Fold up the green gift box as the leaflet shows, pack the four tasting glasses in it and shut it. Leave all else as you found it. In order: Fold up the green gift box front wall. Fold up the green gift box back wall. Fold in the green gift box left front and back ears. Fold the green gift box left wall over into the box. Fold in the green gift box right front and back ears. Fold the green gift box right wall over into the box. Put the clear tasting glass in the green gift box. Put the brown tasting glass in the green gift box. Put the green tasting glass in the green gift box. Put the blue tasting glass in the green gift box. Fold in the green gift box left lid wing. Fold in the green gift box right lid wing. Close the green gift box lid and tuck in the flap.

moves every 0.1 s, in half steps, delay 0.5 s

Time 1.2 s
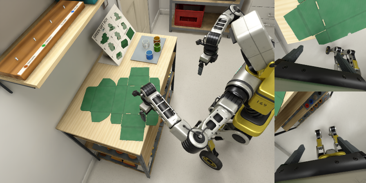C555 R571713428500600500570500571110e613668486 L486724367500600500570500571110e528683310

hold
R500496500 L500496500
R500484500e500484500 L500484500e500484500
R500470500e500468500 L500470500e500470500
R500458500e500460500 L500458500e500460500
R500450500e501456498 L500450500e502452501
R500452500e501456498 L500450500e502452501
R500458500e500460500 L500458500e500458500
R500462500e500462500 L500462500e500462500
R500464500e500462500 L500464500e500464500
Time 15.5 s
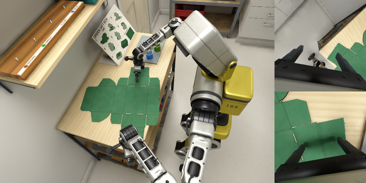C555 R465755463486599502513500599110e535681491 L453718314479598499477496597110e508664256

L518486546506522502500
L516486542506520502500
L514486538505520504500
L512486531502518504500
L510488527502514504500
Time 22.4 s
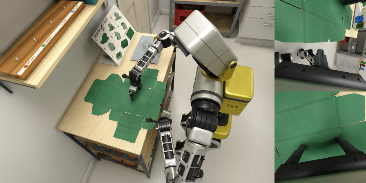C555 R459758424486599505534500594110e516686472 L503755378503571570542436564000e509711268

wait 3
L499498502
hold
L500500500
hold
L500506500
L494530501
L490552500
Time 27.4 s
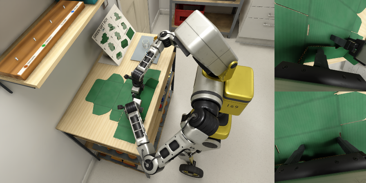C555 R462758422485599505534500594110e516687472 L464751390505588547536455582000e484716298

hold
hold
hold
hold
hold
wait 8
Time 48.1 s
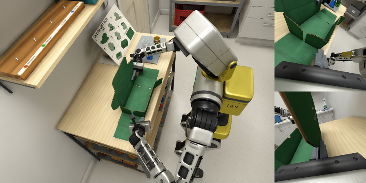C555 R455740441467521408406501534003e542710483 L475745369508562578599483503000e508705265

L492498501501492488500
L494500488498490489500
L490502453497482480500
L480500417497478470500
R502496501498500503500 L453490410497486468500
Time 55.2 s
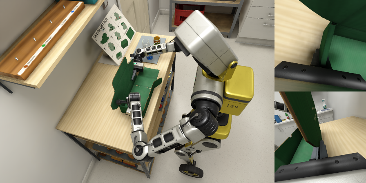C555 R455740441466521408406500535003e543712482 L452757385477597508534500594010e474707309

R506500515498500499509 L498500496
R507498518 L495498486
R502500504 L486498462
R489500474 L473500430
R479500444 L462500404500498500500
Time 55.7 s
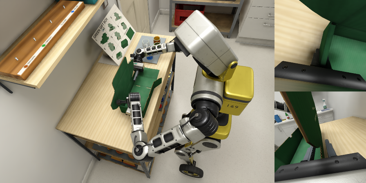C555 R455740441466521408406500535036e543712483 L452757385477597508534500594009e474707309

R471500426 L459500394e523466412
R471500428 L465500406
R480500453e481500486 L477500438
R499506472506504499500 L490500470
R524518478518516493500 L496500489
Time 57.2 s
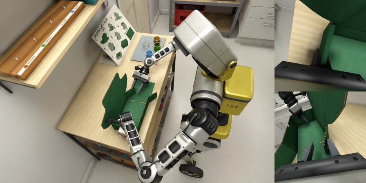C555 R460747419448546428419500558045e551706491 L441757355477597508534500594009e481699284

R570494573503500500504
R590494587500504500500
R586502562500506500503
R578506543500506500500
R577506540500506500505
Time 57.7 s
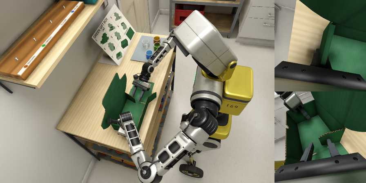C555 R460749405455560435418501557048e537697488 L441757355477597508533500594009e481699285

R580508510
R580510470
R540508443500502497500
R487506438500506497506
R446504479500510500500
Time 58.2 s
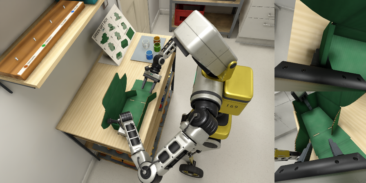C555 R481748422452561437420500560055e560691499 L441757355477597508533500594009e481699285

R426502532500510500508
R422500547500508500500
R425500536499506502506e455482496
R428500516502500501500e447490490
R433500500502494501485
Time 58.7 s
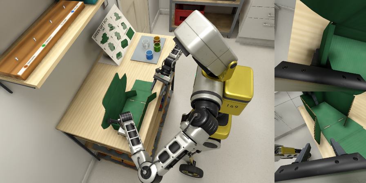C555 R493750415451562439422501563066e567695499 L441757355477597508533500594009e481699285

R449502482500480500500e447514478
R467504468500466500500e453526472
R477504450500458500500e449532464
R479504432499460502500
R476506422499466502525
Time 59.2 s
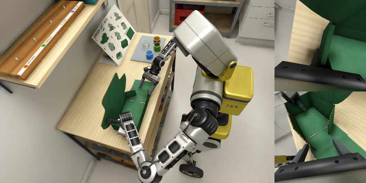C555 R475751422447561442426501568081e555693498 L441757355477597508532500595009e481699285

R478508426502482501500
R481510438502496501537
R490508457
R495504474
R493502490
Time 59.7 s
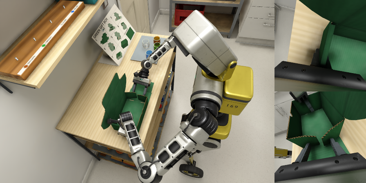C555 R464751411467561428409501542066e540700488 L441757355477597508533500594009e481699285

R494498508500500500490
R508490539500500500490e518486523
R525478566500502500490
R534462585500502500490
R531458578500500500460
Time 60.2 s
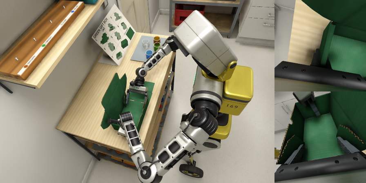C555 R459753397473561426406500534109e530703480 L441757355477597508534500594009e481699284

R518474543500498500460
R504494511500500500460
R500500500500500500488
L500500500500500500500
hold
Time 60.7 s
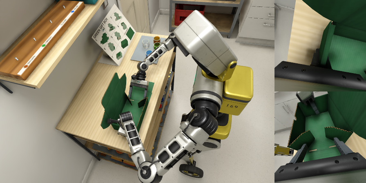C555 R462750406473561426406500534089e538699487 L441757356477597508533500594009e481699285

hold
hold
R506488532491518478484
R514474565485536456467
R520470577481542448500e538466529 L500500500503500500500
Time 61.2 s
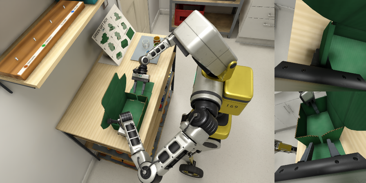C555 R466745415473561426406500534045e542698491 L441757355477597508533500594009e481699285

R520476573480540450497e536470525 L498500499507500498500
R519486572479540452500e537478520 L500498497510500497500
R520496573477540450500 L501498498510500497500
R520504570476540449500 L500500500508500496500
R521514566476538449493 L499500502508500496500
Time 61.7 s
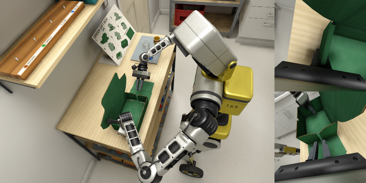C555 R467742422473562426413517546012e546695493 L441757355477597508533500594009e481699285

R518526559477538450500 L500498500507500498500
R517538550477538450500
R514556538477538450500 L500500500
R508568523480536453500e490518493
R492546481489522472500e479512492
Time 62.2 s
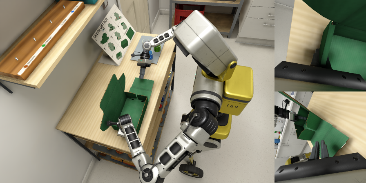C555 R472739442473559424456563564007e556689499 L441757355480597515533492594009e482698282

R479512444493506492500
R481482448486500505500 L500500500500500500500
R488464469481500508500 L500500500497500500500
R491450476484500508500e508510499 L502500501496500502500
R488442469489500504520 L502500501496500502500
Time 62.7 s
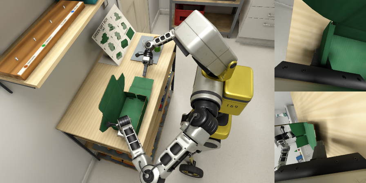C555 R476752454472555422514583554000e558693498 L441757355481597518533490594009e483698281

R485448456493500502500 L500500500493500502500
R479460442497500500538 L502500504490500503500
R475478436 L500500503489500504500
R475492434500500500517 L500500503492500504500
R476498432
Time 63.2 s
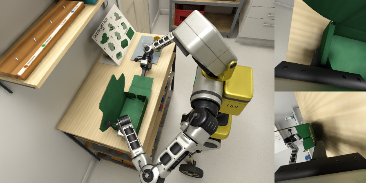C555 R472746443470545416515589542000e556696497 L441757355480597516533492594009e483698282

R474498431502500501506e459504482
R476498435e459500482
R479498442503500500503e460496483
R479498444511500496500e453478482
R480498447523500492500e442452481
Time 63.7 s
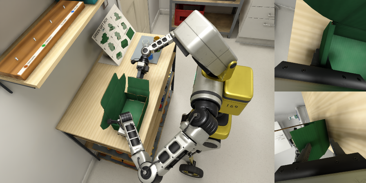C555 R467738428469542415515591539066e550696495 L441757355477597508533500594009e481699285

R487504458541498486500e426416475
R494514471556498479500e417392460 L502500501
R495524484562500477500e416388442
R496532492562502477489e420402423 L499498502500500500500
R498536499558502479500
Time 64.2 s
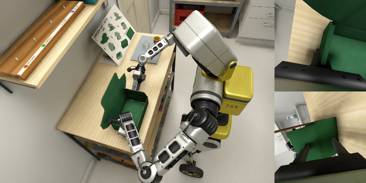C555 R460737411470546416516589543074e539694490 L441757355477597508533500594009e481699284

R499534504554500481479
R502536507554500488500
R504540505551502498492
R504544508546504509500 L502500504
R502544507536504515495e479496444
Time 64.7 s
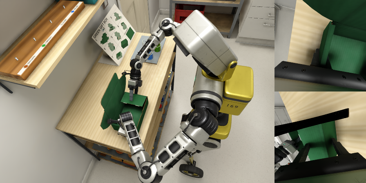C555 R458741403482584449529554579071e518669477 L441757355477597508533500594009e481699285

R502536507525502514500e487510468
R502530504513502512490e492518487
R500514510505500506490e500516507
R499506512500500503490e504510515
R501504518500500500490e505504516
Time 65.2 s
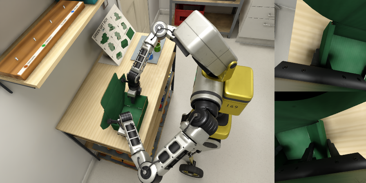C555 R458750406486599495533509594043e506658455 L441757355477597508533500594009e481699285

R503504520501500498490e505504516
R504504515504502498490e502502507
R503504512504502498490e498500496
R503504510504502498490e498500496
R501504508507500498490
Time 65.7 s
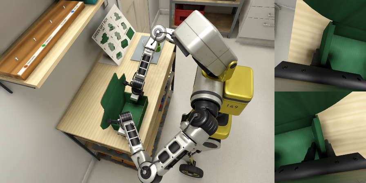C555 R459754407477597508534501594029e505660452 L441757355477597508533500595009e481699285

R501506506505500496491
R501506506504502498492
R500506503501502498494
R499504502500500500495
R499504502500502500497
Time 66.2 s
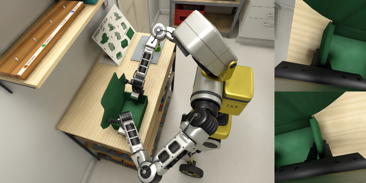C555 R459754409476597506534503594018e506659455 L441757356477597508532500595009e481699285

R499510502
R499516502
R499524502
R499532502e496530499
R500538503501502498507e496538502
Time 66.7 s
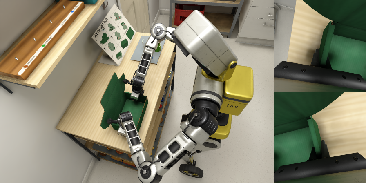C555 R459754410477597508533500594009e506659454 L441757355477597508532500595009e481699285

R502542501e498542506
R502530501e497530500
R502528501498502499507e498516499
Re496514495
hold
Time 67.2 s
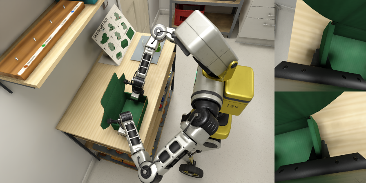C555 R459755410476597508533500594010e506661454 L441757355477597507532500595009e481699285

hold
hold
R500522503500502500490
R502512501
R500502500500502500517
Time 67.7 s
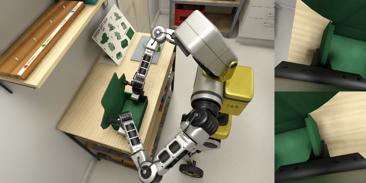C555 R459757410477597508533500594010e505664455 L441757355478597507532500595009e481699285

R500498500
hold
hold
R500492500500500500504
R496448502500498500500
R492396507500496500510 L500500503
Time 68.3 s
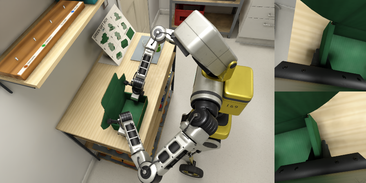C555 R459757410478597508534500594027e505664455 L441757355478597508532500595009e481699285

R508370519e533420532 L503500520
R528376536500498500505e546420545 L504500545
R532424571e555454566 L504500581499502502500
R532478604501502498504e562484581 L507500610
R530502620e566496579 L511500618500502500500
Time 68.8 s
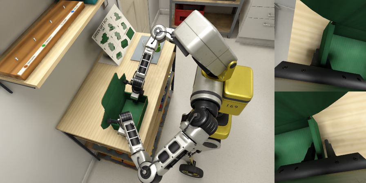C555 R459752410477597508534500594030e506661457 L441757355477597508533500594009e481699285

R530502620500500500505 L510500607
R530500617500500500500 L506500575502502501500
R531502618501502498505 L503500542502502501513
R530502617 L501500518
R530500617500500500505e583532552 L501500506500500500508
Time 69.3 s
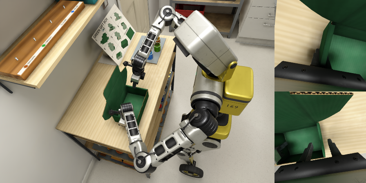C555 R464728425477597508532500595049e520646472 L442757372477597508534500594009e475703299

R530500620 L493496502
R530500620501502498505 L489480504500498500503
R528500616e568534526 L492438504
R530500617500500500505 L497398498500500500503
R531502618 L496382479500500500500e480448483
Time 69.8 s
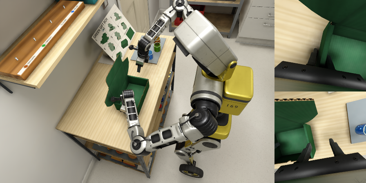C555 R473728459477597508533500594059e541650492 L443757390478597508535500594022e472706316

R530500617502502501504 L490390457500500500503e485446466
R527502618503502500500 L478412429502508501500
R521506618 L470436413506520502500
R508518616 L470452430514538505500
R494528611 L472462461521554508500
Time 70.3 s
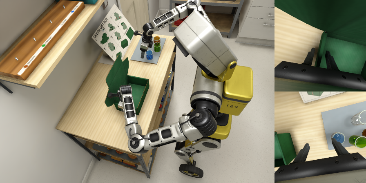C555 R481728492477597507533501594074e562659501 L442744391477597508534500594036e469701317

R486532592 L475468484523562510500
R484528568 L476470492522564511503
R488516536 L480472497522564511500
L483474500523564510500
L484474501523564510500
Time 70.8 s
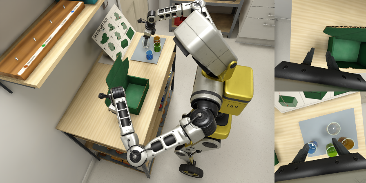C555 R487730525477597508534501594078e568664503 L436721374477596518549496587039e470690299

L483474502523564512500
L481474506523566512500
L477474510522564511503
L466474525522560511500
L460478537520554510500
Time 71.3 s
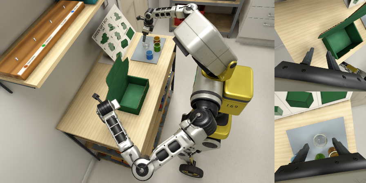C555 R484735540477597508534500594078e558667502 L430713371489586549590488541042e475690288

L473488530511534506500
L492496511
hold
hold
R500528500e490506500
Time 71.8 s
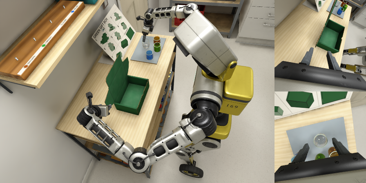C555 R484735540477597508534500594078e559667502 L424705374516573566598496480045e470689299

R498554499e487514498
R498560499e484520498
R500552500
R500538500
R500524500500500500471
